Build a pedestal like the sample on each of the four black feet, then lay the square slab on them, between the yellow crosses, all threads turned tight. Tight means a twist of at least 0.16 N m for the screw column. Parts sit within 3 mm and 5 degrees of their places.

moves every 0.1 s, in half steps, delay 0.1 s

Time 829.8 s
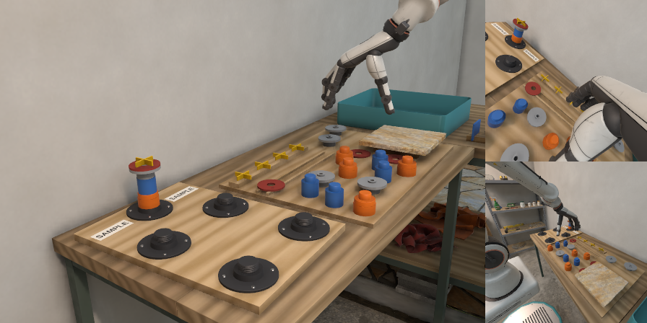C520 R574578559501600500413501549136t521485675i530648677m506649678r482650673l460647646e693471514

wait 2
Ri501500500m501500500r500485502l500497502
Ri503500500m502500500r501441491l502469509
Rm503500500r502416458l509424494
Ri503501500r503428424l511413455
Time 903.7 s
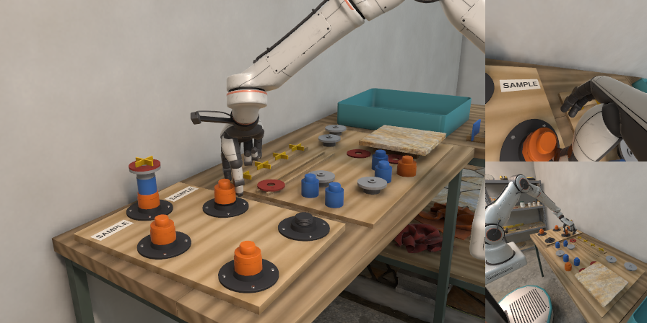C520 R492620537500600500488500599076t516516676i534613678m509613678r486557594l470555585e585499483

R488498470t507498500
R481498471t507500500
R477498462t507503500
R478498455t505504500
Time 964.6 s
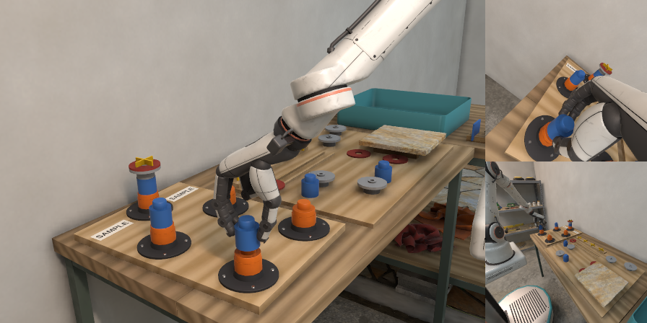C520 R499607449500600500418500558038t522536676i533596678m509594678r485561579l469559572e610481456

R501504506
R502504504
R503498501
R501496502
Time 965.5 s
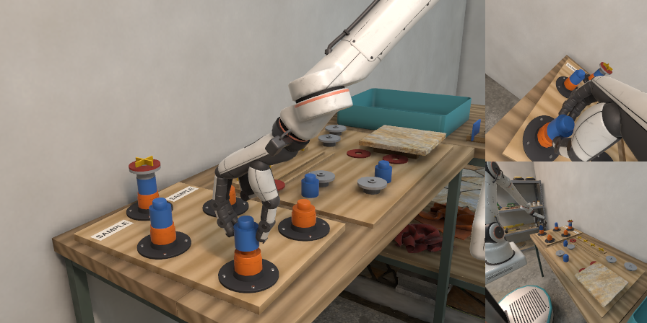C520 R499608450500600500418500557038t522535676i533596678m509594678r485561579l469559572e609481456

R502494504
hold
R501494502
R503496501
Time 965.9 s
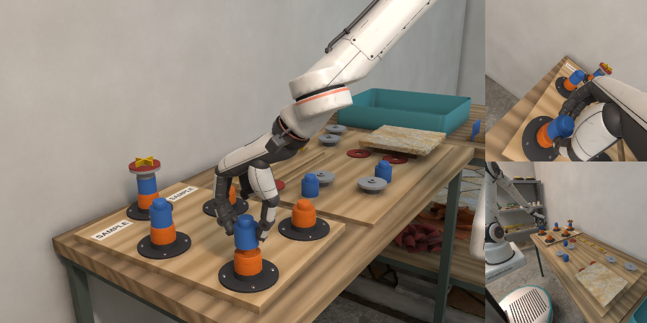C520 R499607450500600500418500557038t522536676i533596678m509594678r485561579l469559572e610480456

R503498501
R503502501
R503504501
R503498501t502511498
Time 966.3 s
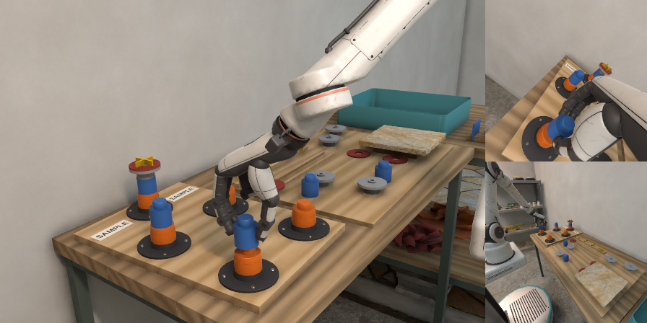C520 R499607451500600500418500558038t521536676i533596678m509594678r485561579l469559572e610480456

hold
hold
hold
hold
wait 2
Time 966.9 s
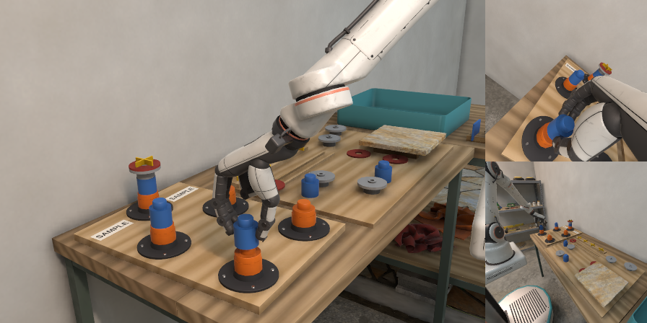C520 R499607451500600500418500558038t522536676i533596678m509594678r485561579l469559572e610480456

R503496501
hold
R504494498
R504494496
R504498496
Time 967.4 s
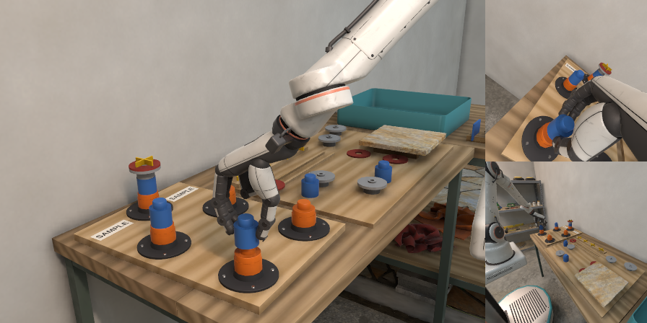C520 R499606450500600500418500558038t522536676i533596678m509594678r485561579l469559572e610480456

R504502498
R502504499
R503504501
R503504501
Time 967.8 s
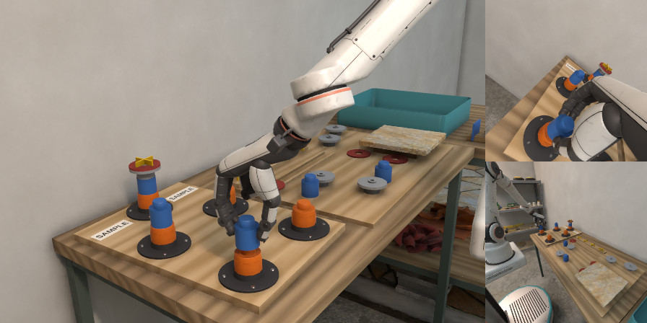C520 R500607450500600500418500558038t522536676i533596678m509594678r485561579l469559572e610480456

R503504501
R503506501
R503504501
R503502501
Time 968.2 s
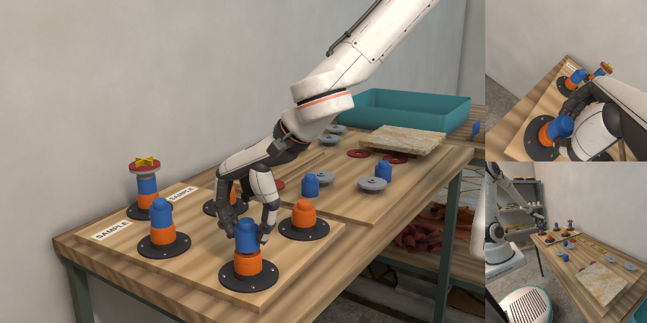C520 R500609450500600500418500558038t522536676i533596678m509594678r485561579l469559572e609481456

R503502501
R503504501
R503504501
R503504501
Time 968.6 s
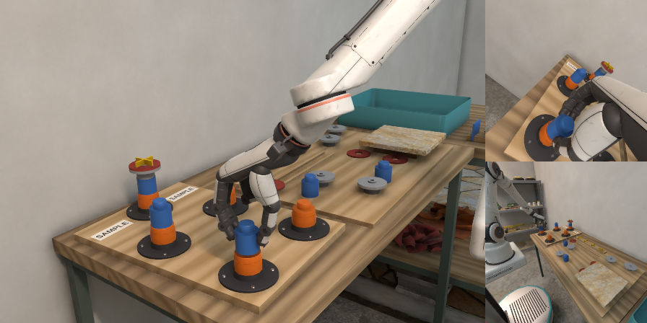C520 R500610450500600500418500557038t522536676i533596678m509594678r485561579l469559572e608481456

R503504501
hold
R503500501
hold
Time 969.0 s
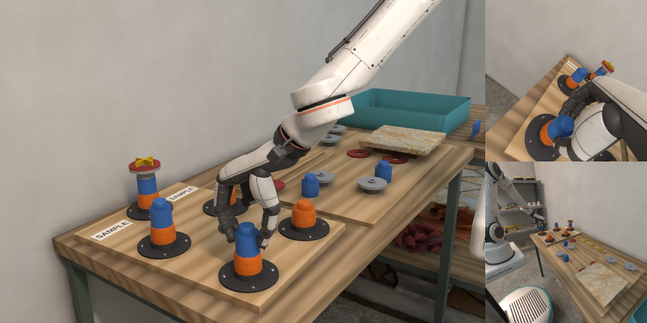C520 R500611450500600500418500558038t522536676i533596678m509594677r485561579l469559572e608481456

hold
Rt501507499i499495499m500499500
R503500501500502500500t500502500i500499500
R503498501t500499500i500501500m500501500
R503490501499498498500t500499500i500502500m500502500
R503460501t500498500i500502500m500502500
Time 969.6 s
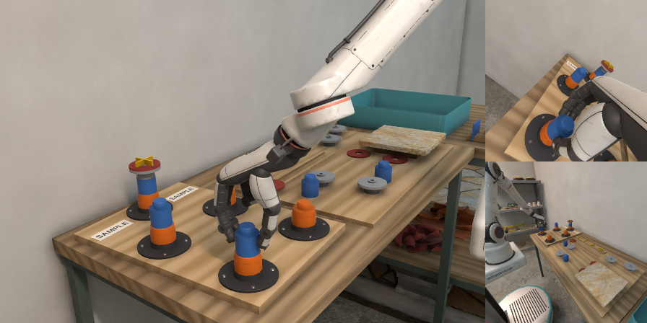C520 R500610450500600500418500558041t522534677i533598678m509595678r485561579l469559572e608481456

R503428505t500498500i500502500m500503500
R513426527500498500500t500493500i500506500m500508500r500499502l500499502
R525444555500494500500t500488500i500512500m500514500r501495505l501496504
R535468581500490500500t500487500i500513500m500515500r500497509l500498506
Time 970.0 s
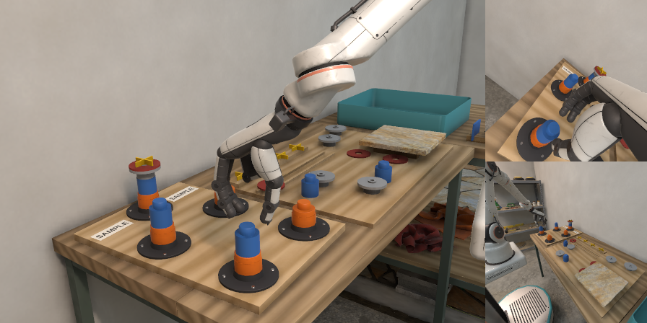C520 R502597456500600500417500556055t522528677i533605678m509604678r486559581l469558574e618476460

R541486596500486500500r500499506l502497506
R545498600500484500500r500500504l501499508
R545502600500484500500r500500503
R545504600500484500500i500501500r500500503l500501504
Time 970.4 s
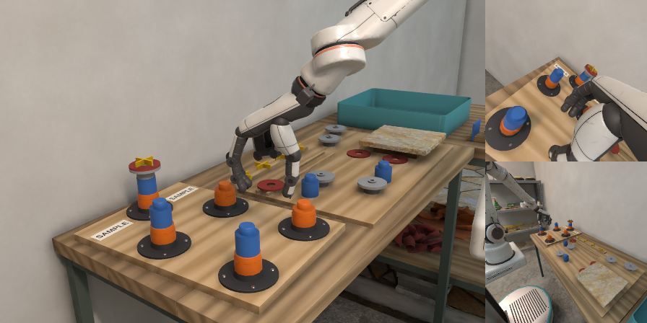C520 R512595477500600500411500545073t522519677i533613678m509614678r486557589l470555583e629473467

R543506597500486500500r500500503l500500502
R535504581502488499500r500500503
R528502566502490499500r500500503
R526502556502492499500l501500500
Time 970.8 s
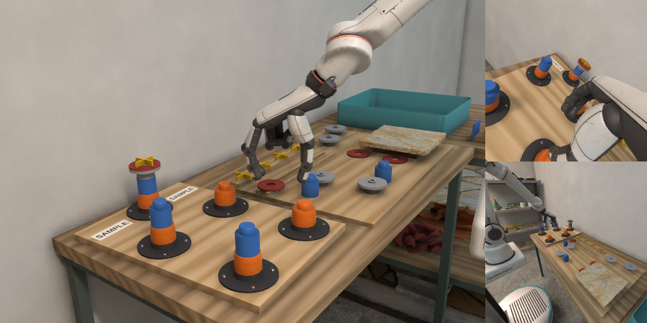C520 R519597494501600499407501536074t522519677i533614678m509614678r486557593l469555585e634472470

R525502555503492501500
R525502550502492499500
R525502550500492500500
R523502551500492500500
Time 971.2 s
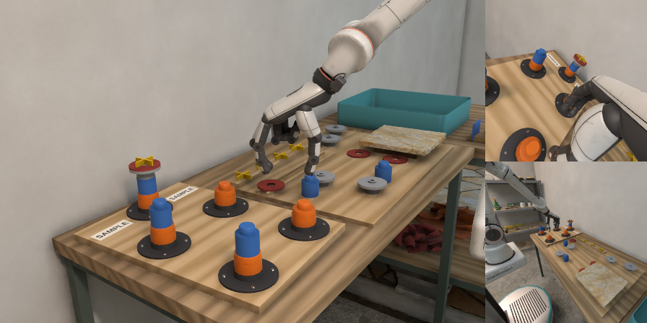C520 R524598505500600499405501530074t522519677i533614678m509614678r486557593l470555585e635472472

R524504553502492499500
R526504556502492499500
R527504560500490500500
R529504564501490502500
